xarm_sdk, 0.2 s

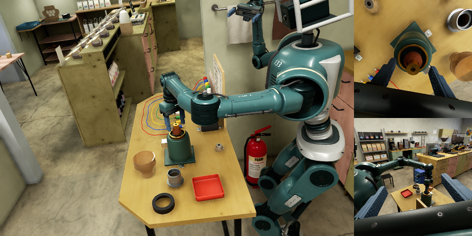R 306 -244 521, 19 98 -7, 96 -18 21, 110. L 517 181 173, 0 0 -100, 50 86 0, 67. Base. Camera 87 1086 798, 36 -78 -51, -93 -35 -12
right.set_servo_cartesian([305.8, -243.8, 520.6, 108.6, -77.3, 150.7])
right.set_gripper_position(850)
left.set_servo_cartesian([517.1, 181.5, 173.5, 179.8, 0.0, 149.8])
left.set_gripper_position(518)
base.move(0.0, 0.0, 0.0)

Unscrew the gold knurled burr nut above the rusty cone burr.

right.set_servo_cartesian([305.8, -243.9, 520.6, 108.5, -77.3, 150.7])
left.set_servo_cartesian([517.1, 181.2, 173.5, 179.8, 0.0, 149.7])
left.set_gripper_position(209)
base.move(-0.2, -0.1, 0.0)
